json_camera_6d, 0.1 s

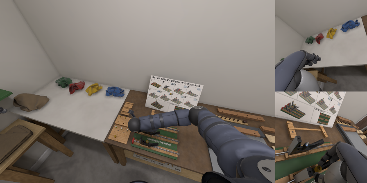R 84 266 694, 6 71 70, 89 -35 28, 9, tips 15 29 124, 16 62 125, 6 45 63, -10 43 56, -22 41 51. L -437 101 285, 0 74 68, 24 66 -71, 96, tips 15 12 123, 21 -106 124, 4 -106 125, -13 -107 122, -28 -104 102. Base. Camera 746, 0 -74 -68
{"right": {"position": [0.084, 0.266, 0.694], "rotation": [-0.444, -0.611, 0.655, 0.894, -0.352, 0.278], "gripper": 0.009, "thumb": [0.015, 0.029, 0.124], "index": [0.016, 0.062, 0.125], "middle": [0.006, 0.045, 0.063], "ring": [-0.010, 0.043, 0.056], "little": [-0.022, 0.041, 0.051]}, "left": {"position": [-0.437, 0.101, 0.285], "rotation": [0.971, -0.163, 0.175, 0.239, 0.657, -0.715], "gripper": 0.096, "thumb": [0.015, 0.012, 0.123], "index": [0.021, -0.106, 0.124], "middle": [0.004, -0.106, 0.125], "ring": [-0.013, -0.107, 0.122], "little": [-0.028, -0.104, 0.102]}, "base": [0.000, 0.000, 0.000]}

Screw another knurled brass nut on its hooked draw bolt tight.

{"right": {"position": [0.083, 0.265, 0.694], "rotation": [-0.491, -0.594, 0.638, 0.869, -0.383, 0.312], "gripper": 0.010, "thumb": [0.015, 0.029, 0.124], "index": [0.016, 0.064, 0.125], "middle": [0.006, 0.044, 0.069], "ring": [-0.010, 0.041, 0.061], "little": [-0.022, 0.040, 0.056]}, "left": {"position": [-0.436, 0.101, 0.285], "rotation": [0.971, -0.163, 0.175, 0.239, 0.657, -0.715], "gripper": 0.096, "thumb": [0.015, 0.012, 0.123], "index": [0.021, -0.106, 0.124], "middle": [0.004, -0.106, 0.125], "ring": [-0.013, -0.107, 0.122], "little": [-0.028, -0.104, 0.102]}, "base": [0.000, 0.000, 0.000]}
